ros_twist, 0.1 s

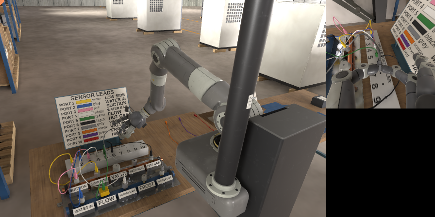R 697 167 165, 22 72 -65, 95 -31 -2, 6, tips 0 -18 159, 30 95 177, 0 12 160, -30 95 176. Base. Camera -367 541 898, 76 -47 -45, -51 -86 3

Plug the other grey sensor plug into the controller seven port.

twist: {linear: {x: 0.014, y: 0.008, z: -0.120}, angular: {x: 0.14, y: -0.03, z: -0.12}}
gripper: {position: 0.000}
thumb: {thumb_x: 0.000, thumb_y: 0.000, thumb_z: 0.000}
index: {index_x: 0.000, index_y: 0.000, index_z: 0.000}
middle: {middle_x: 0.000, middle_y: 0.009, middle_z: 0.010}
ring: {ring_x: 0.000, ring_y: 0.000, ring_z: 0.000}
cmd_vel: {linear: {x: 0.000, y: 0.000}, angular: {z: 0.00}}
